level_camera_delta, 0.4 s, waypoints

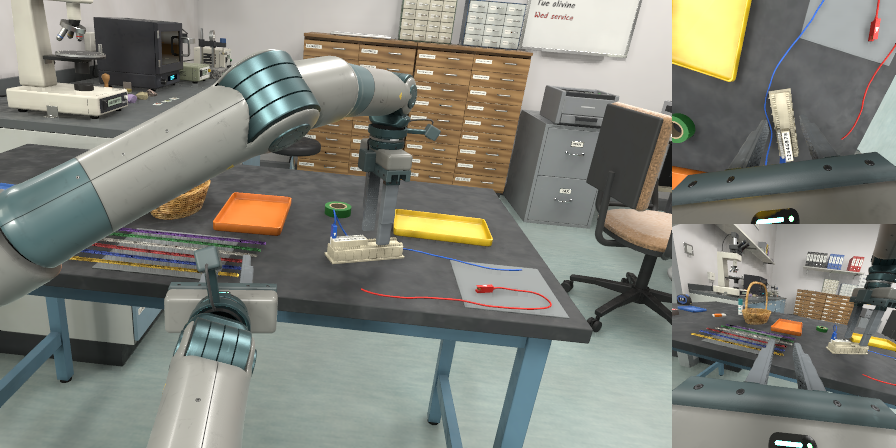R -128 347 686, -12 9 99, 99 0 12, 34. L 106 369 916, 0 100 0, 34 0 -94, 58. Camera 1241, 3 37 93, 100 -8 0

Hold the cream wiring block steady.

R500500500 L500534501500500500500
